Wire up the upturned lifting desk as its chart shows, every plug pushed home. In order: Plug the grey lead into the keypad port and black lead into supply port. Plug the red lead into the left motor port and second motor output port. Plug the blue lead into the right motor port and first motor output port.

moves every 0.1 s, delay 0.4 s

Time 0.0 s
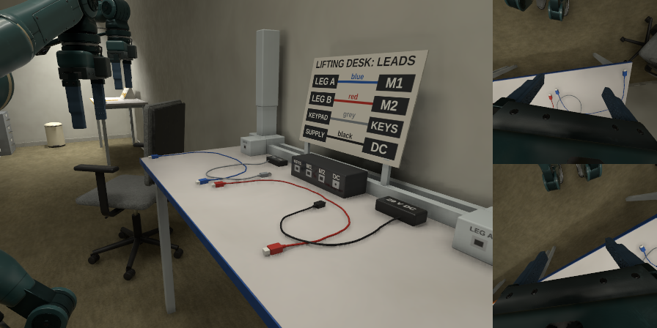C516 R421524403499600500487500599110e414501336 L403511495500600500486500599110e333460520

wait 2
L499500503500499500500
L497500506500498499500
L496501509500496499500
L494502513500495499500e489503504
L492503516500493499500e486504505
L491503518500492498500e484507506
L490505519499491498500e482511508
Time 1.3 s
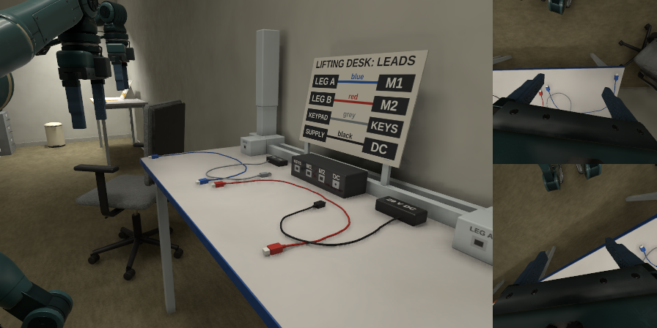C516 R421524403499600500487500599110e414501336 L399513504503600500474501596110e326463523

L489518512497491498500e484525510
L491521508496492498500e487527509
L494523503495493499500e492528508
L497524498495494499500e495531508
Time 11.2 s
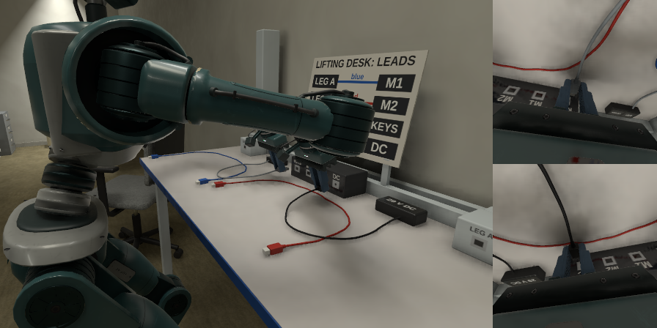C516 R550578454528595516451500587016e534520369 L527575494530594516454499589017e447516529

hold
hold
R501500499 L500500501
R503500498500501500500 L501500503
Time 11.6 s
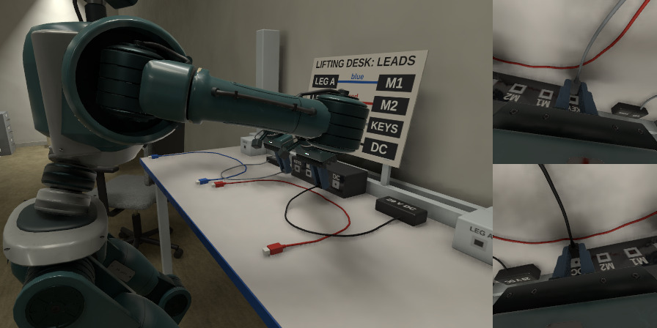C516 R550577457529594516452500588016e533520374 L531576493531594517453500588017e451517526

R505500498 L502500505
R505500499 L503500505
R505500500 L503500505
R505500501 L504500504
R504499502 L504499503
R504499502 L504499502
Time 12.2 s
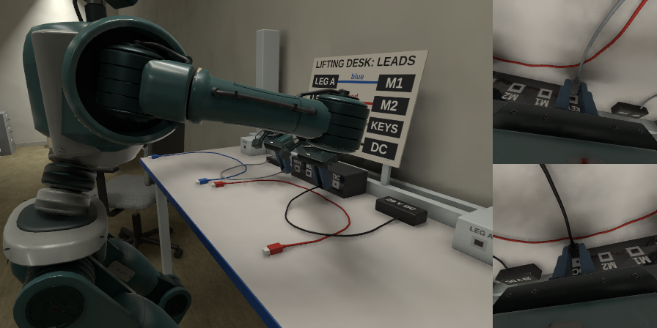C516 R552577457529594516453500588016e533520373 L531576494531594517453500588017e451517526

R504500502 L505500502
R503500502 L505500502
R503500502 L504500502
R504500502 L504501503e502497499
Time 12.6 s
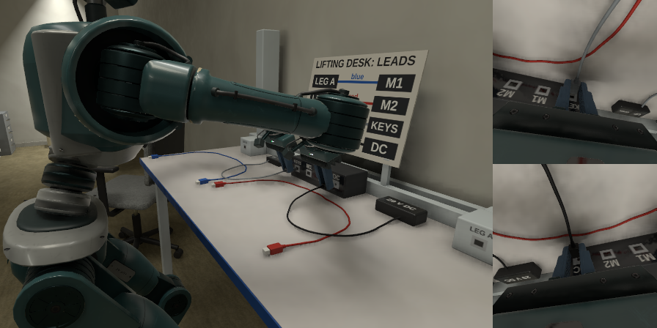C516 R554577457529594516453500588016e533519374 L533576495531594517453500588017e451517526

R504500502 L505501503
R504500502 L506501503
R506500503 L506501503
R507500503501501499500 L507501504
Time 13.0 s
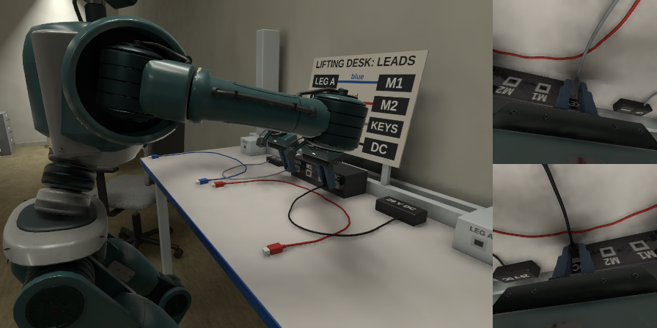C516 R555577458529594516453500588016e533519375 L534576496531594517453500588017e452517525

R507498503 L508501505
R508498503 L509501505
R509498503 L508501504
R509498503 L509501505
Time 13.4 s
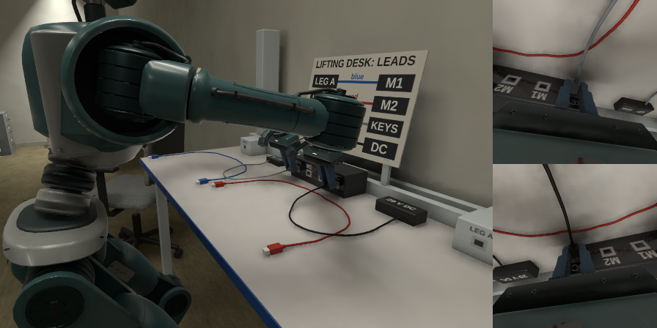C516 R556578458528595515452500588016e533519376 L535576497530594517453500588017e453516524

hold
R504498501 L507501504
R502498500 L505501503
R500498499 L503501502
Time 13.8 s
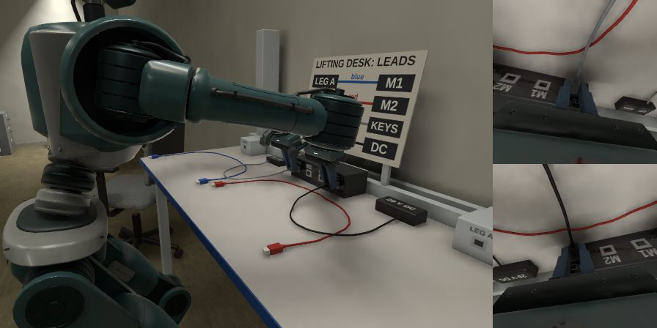C516 R557578459528595515453500588016e533519377 L536575497529594516453499588017e454516524

R499498498 L501501501
R498498498
hold
hold
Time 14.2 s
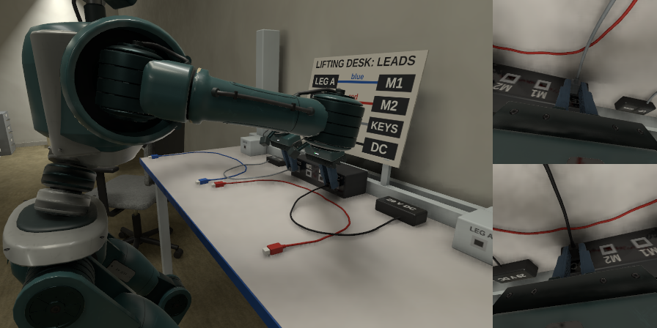C516 R557578459528595515453500588016e533519377 L536575497529594516453499588017e454516524

R500500500500500500500 L500500500500500500500
hold
hold
hold
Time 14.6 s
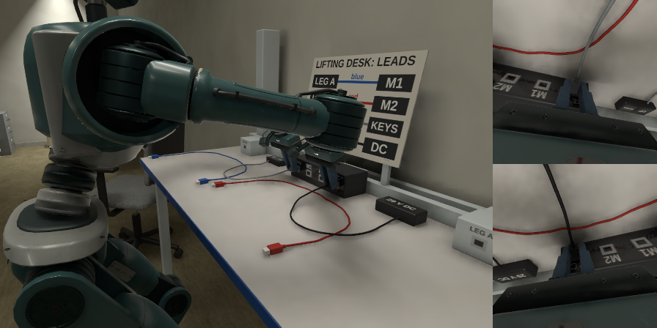C516 R557578459529594516453499588016e533520376 L536576497530594517453500588017e453516524

R500500499500500500518 L500500499500500500518
hold
R499500500
hold
R499498500 L499498500
R495486495499503500500 L495487498500504500500
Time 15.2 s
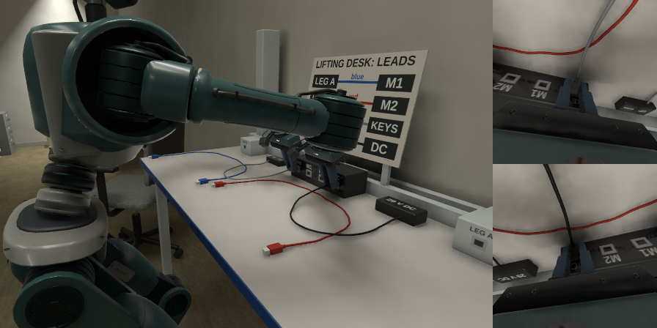C516 R557578459530594516453499588022e533520376 L536576497531594517453500588020e453516524

R489472489499508500500 L490475496499509499500
R485475481500519500500 L484477493499519499500
R484487474500530500500 L480487491500530500500
R485497471500535500500 L480496491500535500500e478495516
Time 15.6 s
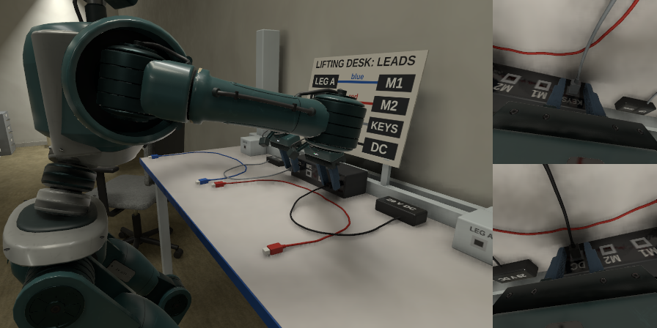C516 R557578459529594516453499588034e533519376 L536575497530594517453500588035e453516524

R485501471500537500500 L480500491500536499500
R484503471500537500500 L479502492500536499500
R484503471500537501500 L478502492500536500500
R484502472500536501500e501496493 L479501491500535500500
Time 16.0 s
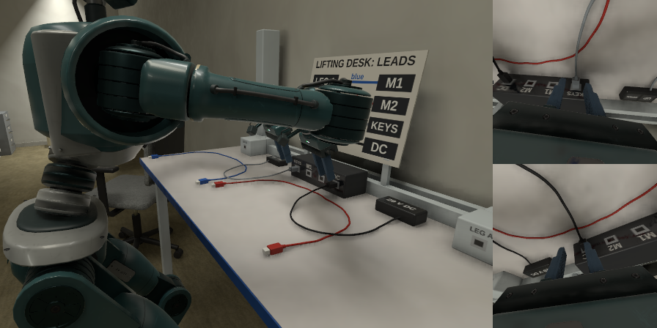C516 R551569451533594507478500598034e534516372 L530567494534594507480500598035e446513530

R483502472500536500500e502486495 L478502491500536500500
R483502472500536500500e503479492 L477502492500536500500
R483503472500536500500e503477490 L477502493500536499500
R482502472500537500500e502479490 L477502492500536499500e492502503
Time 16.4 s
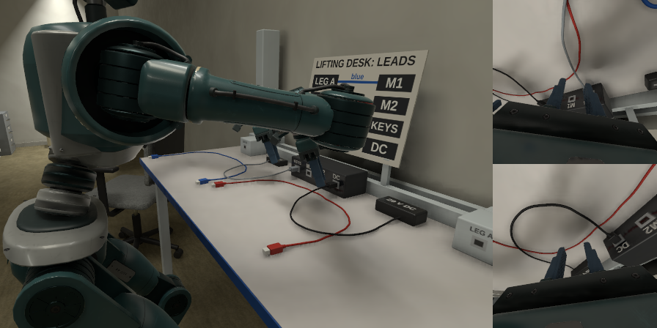C516 R545569438532594489533500594034e534518370 L520568490533594488534500594035e437513536

R482501473500537501500e500489487 L477502493500536500500e497499501
R482502474500536501500e499500483 L477502493500536500500
R482504474500536500500e498506479 L477503493500536500500
R481503475500536500500e497505476 L477502494500536499500
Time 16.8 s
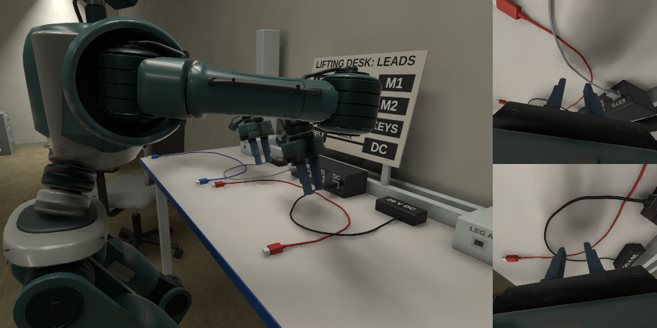C516 R538570427523594476573500569034e535510366 L512568487524594475573500568035e431514538

R481502474500537501500 L476502494500536499500
R482502476500536501500 L476502495500536500500
R482503476500536500500 L476502495500536500500
R482502476500536500500 L477502495500536500500
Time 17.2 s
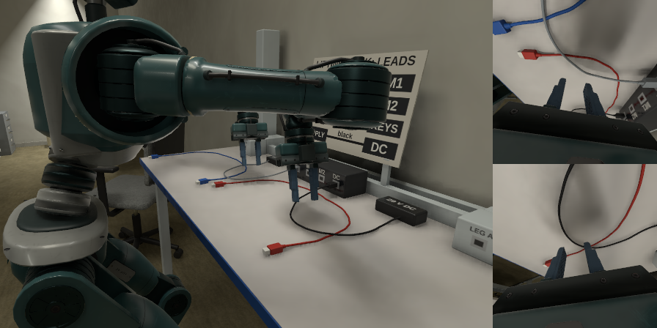C516 R530571414505594466599500514034e535508359 L500569484505594466599500514035e430514538

R482502476500536500500 L477502496500536499500e506497498
R483502477500535501500 L477502497500535499500
R484502479500534501500 L479502497500533500500
R487502483500527500500 L483502497500527500500
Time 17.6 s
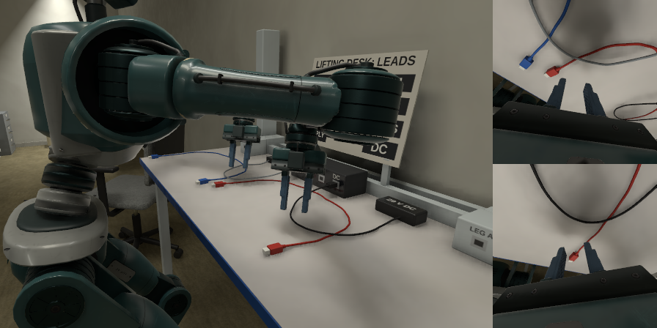C516 R522572403486594469591500460034e532511346 L490570481486594468592500460035e432515538

R491501488500519500500 L488501499500519500500
R495500494500510500500 L494500500500510500500
hold
hold
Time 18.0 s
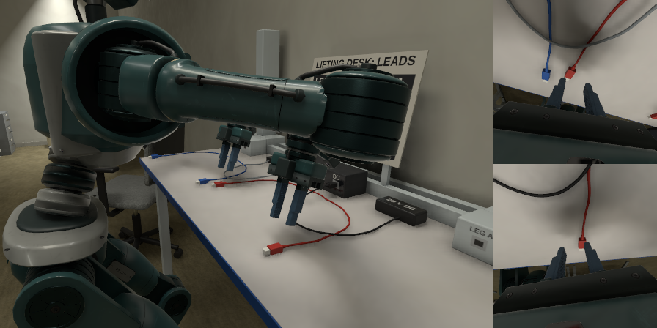C516 R515572394473594479563500422034e526511329 L481571480474594478563500423035e434515537

hold
hold
R498513494499500500497 L500514501500501500497
R497525488 L501527503500502500500
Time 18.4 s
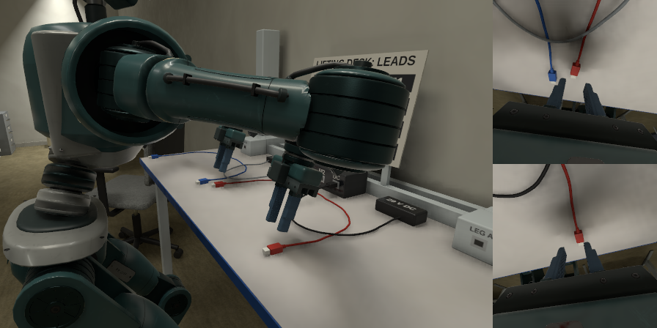C516 R512573389469594486542500409034e522511323 L477571479469594485543500410035e435515536

R498526490 L500528502500502500507
R499521496501499500500e499503500 L500522501
R500513499 L500513501
R501504501500500500500
hold
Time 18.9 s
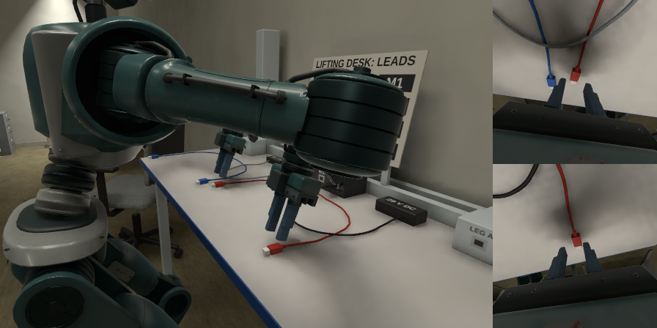C516 R511578387469594485542499409031e521513322 L477577480469594486541500409035e435518536

hold
hold
hold
hold
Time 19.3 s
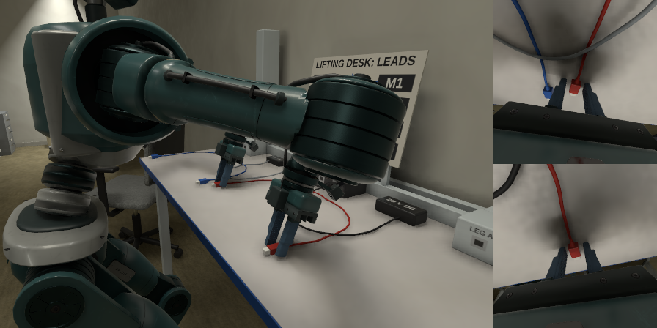C516 R511584386469594485543500410031e521514322 L477583480469594486541500409032e435520535

R500500500500500500468 L500500500500500500468
hold
hold
hold
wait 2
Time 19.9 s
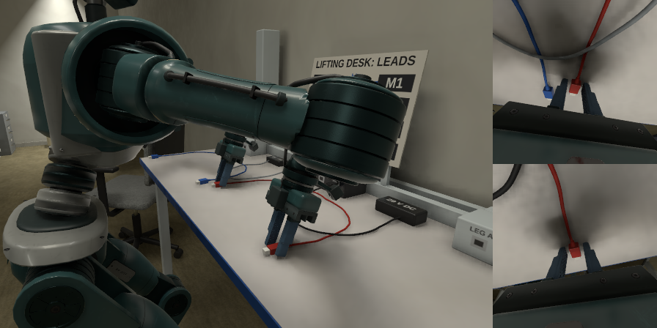C516 R511584386469594485543500410026e521514322 L477583480469594486541500409023e435520535

R500499500500498500500 L500499500500498500500
R502493503500490500500 L501491503500490500500
R503486507500481500500 L502483507500481500500
R505480510500473500500 L503477511500472501500e480488511
R507477512500467500500 L503474514500467501500e474485513
